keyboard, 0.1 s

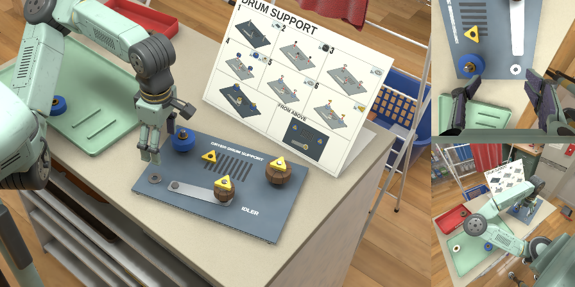R -118 879 824, 0 100 1, -41 1 -91, 85. Base. Camera 980, 0 73 68, 100 0 0

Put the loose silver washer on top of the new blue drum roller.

> a5 f13 s7
